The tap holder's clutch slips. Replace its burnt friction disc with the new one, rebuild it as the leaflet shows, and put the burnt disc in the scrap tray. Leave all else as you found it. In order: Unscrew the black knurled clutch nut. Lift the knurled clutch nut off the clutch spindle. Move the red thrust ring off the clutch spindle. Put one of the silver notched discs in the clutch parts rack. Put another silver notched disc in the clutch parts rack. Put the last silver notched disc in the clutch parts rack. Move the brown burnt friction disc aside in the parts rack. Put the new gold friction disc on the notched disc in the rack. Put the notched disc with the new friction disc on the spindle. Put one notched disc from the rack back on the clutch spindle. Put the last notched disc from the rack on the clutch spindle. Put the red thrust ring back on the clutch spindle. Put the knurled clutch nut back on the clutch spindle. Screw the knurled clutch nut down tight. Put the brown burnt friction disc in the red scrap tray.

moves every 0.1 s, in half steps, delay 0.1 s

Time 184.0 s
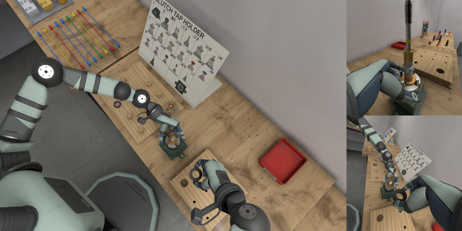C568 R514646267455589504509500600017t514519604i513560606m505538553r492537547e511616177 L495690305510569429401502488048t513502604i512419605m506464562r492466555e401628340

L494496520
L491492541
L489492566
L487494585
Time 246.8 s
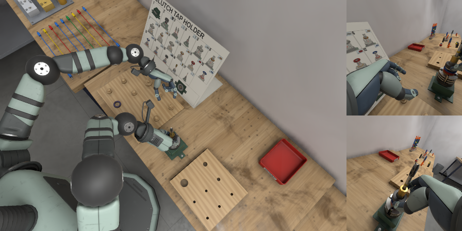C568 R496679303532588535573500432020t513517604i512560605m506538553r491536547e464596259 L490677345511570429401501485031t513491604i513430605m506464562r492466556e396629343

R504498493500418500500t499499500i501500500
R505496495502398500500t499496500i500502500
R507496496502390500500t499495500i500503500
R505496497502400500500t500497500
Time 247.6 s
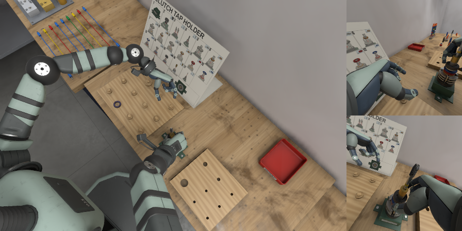C568 R496679303476588541586501551026t512513604i513565605m506537555r491535548e498592222 L490677345511570430401501485031t513491604i513430605m506464562r492466556e396629343

R505498503500414500500t500501500m500500505r501499504
R505500505500400500500r500499504
R504500507500388498500m499500503r500500503
R502500508501382498500
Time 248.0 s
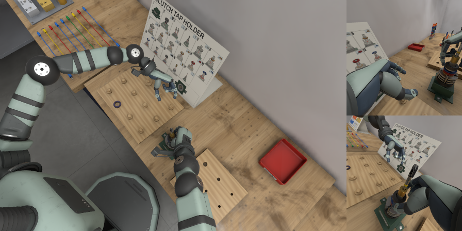C568 R496679303455588517536500593025t513513604i513565605m506537561r492534554e514607206 L490677344511570430401501485031t513491604i513430605m506464562r492466556e396629343

R498502509502382500500
R496502507500388500500
R493500506500402500500
R492500502500424500500
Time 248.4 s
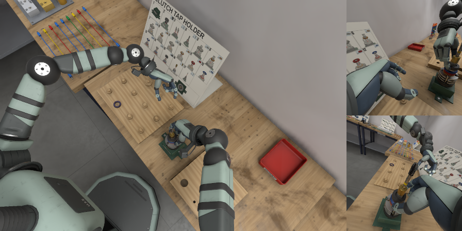C568 R497679304458588479455500589025t513514604i513565605m505537562r492534555e516612222 L490677345511570430401501485031t513491604i513430605m506464562r492466556e396629343

R494500499500450500500
R495500497500474500500
R497498497
hold
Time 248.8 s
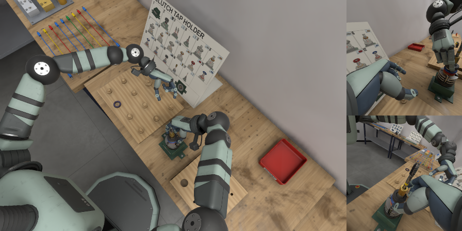C568 R497679304466588467429499571025t513514604i513565605m505537562r492534555e513614236 L490677345511570430401501485031t513491604i513430605m506464562r492466556e396629343

hold
Rt500502500i500497500
R498500499500504500500t500505500i500495500
R498500499500506500500i500495500
R500498498500508500500t500505500i500494500
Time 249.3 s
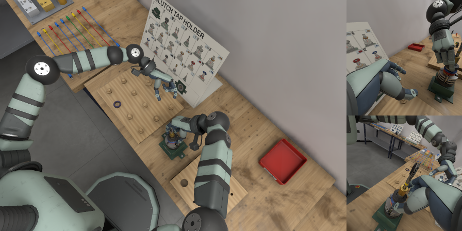C568 R497679304466588468430499571022t513515604i513563606m505537562r492534555e513614235 L490677345511570430401501485031t513491604i513430605m506464562r492466556e396629343

R500498498500518500500t500504500i500499500
R501498496500532500500t501506499i501492498
R503496493500558500500t502514497i502485496m500500497r500500498
R502496491500582500500t502520495i502479494
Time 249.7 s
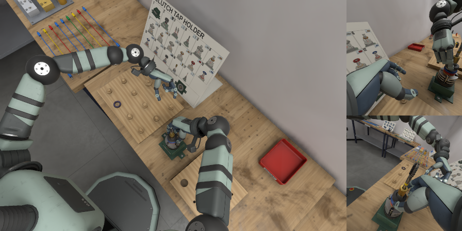C568 R497679304462588472440499580019t512518605i513561606m505537562r492534555e514613231 L490677345511570429401501485031t513491604i513430605m506464562r492466556e396629343

R502494489500602500500r500500497
R500494490500612500500t502520495i502479494m501500497
R498494490500616500500r500500498
R496494491500614500500t503519494m500500497r500500498
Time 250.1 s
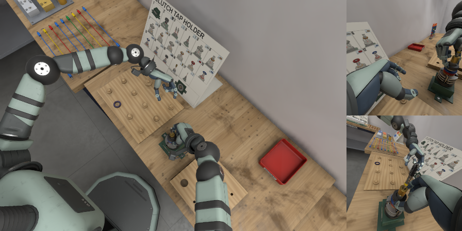C568 R496679303452588503506500600017t512519605i512560605m505537559r492534552e516610211 L490677345511570430401501485031t513491604i513430605m506464562r492466556e396629343

R494496491500602500500e474462510
R494494493500588500500m500500498r500500498e466456547
R493496496500580500500e439436582
R491496498500580498500t504519495m500500498r500501498
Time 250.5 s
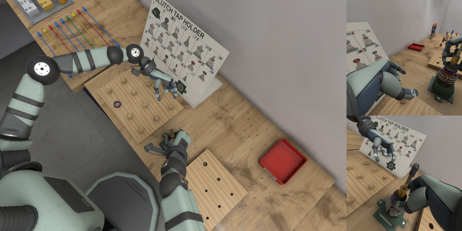C568 R496679302469588536577501564017t511519604i512560605m505537555r492534550e506598215 L490677345511570429401501485031t513491604i513430605m506464562r492466556e396629343

R491498498500580500500e391438620
R491498498500584500500e391464620
R491500498499596502500i503480494m500501499r500501499e383486622
R492500500499608502500e382506620
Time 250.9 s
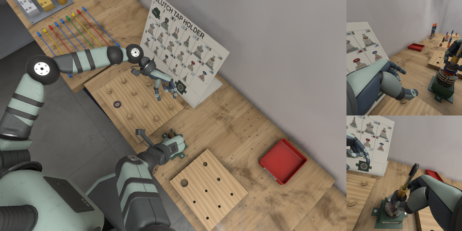C568 R496679302496588547600500509017t512518604i512559605m505537554r492535548e483589239 L490677345511570429401501485031t513491604i513430605m506464562r492466556e396629343

R490502500498608500500e386520603
R492502500500598500500e407532586
R494502501500578502500
R496502501500556502500e476536547
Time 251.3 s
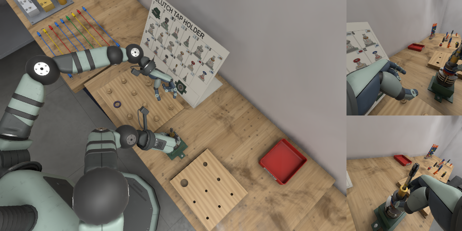C568 R496679303526588540584500446018t512518604i512559605m505538553r492536548e466592254 L490677345511570429401501485031t513491604i513430605m506464562r492466556e396629343

R498502499499528502500
hold
R500500498500502502500
hold
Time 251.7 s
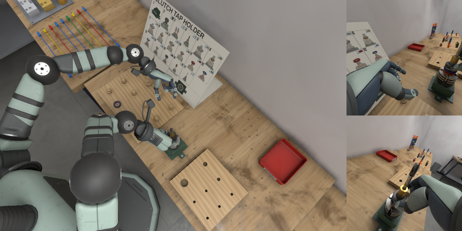C568 R496679303535588532568500427017t512518604i512559605m505538553r492536548e463596260 L490677345511570429401501485031t513491604i513430605m506464562r492466556e396629343

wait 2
Ri503482494r500501499
R500500498500498500500t501510498i501491498
R501500498500496500500t500499500i499500500r500499500
R501500498500488500500i499500500r500499501
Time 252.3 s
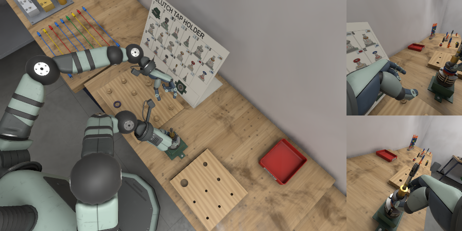C568 R496679303534588532568500427018t512518604i513559605m505538553r492536547e463596260 L490677345511570430401501485031t513491604i513430605m506464562r492466556e396629343

R501500496500474500500t500499500i500501500e506484482
R503500495500450500500t500499500
R504498493502428500500t500498500i501501500
R504496493502408500500t500496500i501504500m500500501r500500501
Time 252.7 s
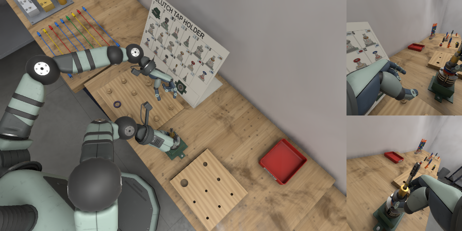C568 R496679303527588538582500442021t512517605i512561605m505538553r492535548e465593255 L490677345511570429401501485031t513491604i513430605m506464562r492466556e396629343

R505496495502400500500i501504500m500499504r500499504
R505496497502406500500t500499500m500498506r500498505
R506496499502414500500m500499506r500499505
R506496501500416500500t501501500i500499500m500500505r500500504
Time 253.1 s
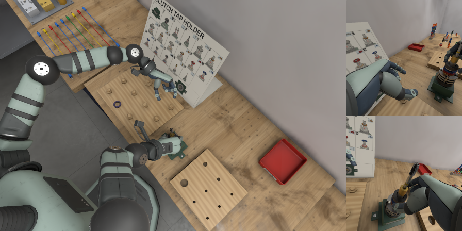C568 R496679303497588547600500507025t512513605i513565606m505537557r492534551e481587237 L490677345511570430401501485031t513491604i513430605m506464562r492466556e396629343

R506496501500418500500
R508498500500418498500m500500502r500500502
R507498503501414498500
R505498505502406500500m500500501
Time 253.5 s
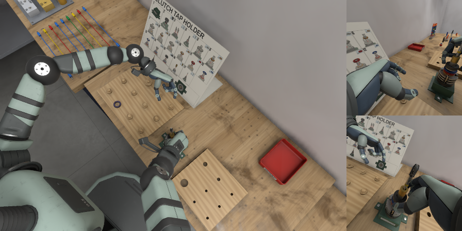C568 R496679303470588536579501562024t513514605i513565606m505536561r492534555e505597214 L490677345511570430401501485031t513491604i513430605m506464562r492466556e396629343

R503498505500404500500
R503500505500406498500
R499500504501420498500
R499500502502438500500
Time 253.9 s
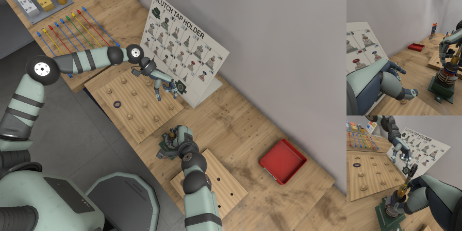C568 R497679303454588510522500597024t513514605i513564606m505536562r492534556e515609208 L490677344511570430401501485031t513491604i513430605m506464562r492466556e396629343

R498498500500464500500
hold
R496498499500498500500
hold
